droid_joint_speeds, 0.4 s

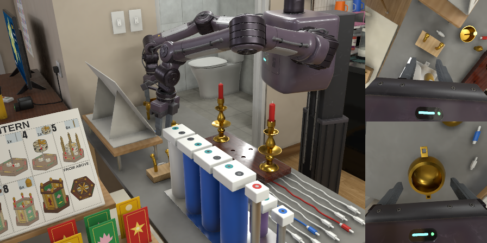R joints 98 50 -128 49 -68 24 131, 547 -533 130, 0 0 -100, 64 77 0, 110. L joints 110 24 -118 87 -62 16 -70, 567 85 211, 12 -12 -98, -71 -71 0, 44. Torso joints 738. Base. Camera 665 1242 733, -13 -91 -39, -98 17 -5

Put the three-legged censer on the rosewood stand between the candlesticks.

[-0.11, -0.02, 0.03, -0.03, 0.08, -0.01, 0.03, 0.00, 0.00, 0.00, 0.00, 0.00, 0.00, 0.00, 0.00, 0.60, 0.000, 0.000, 0.000, 0.000]
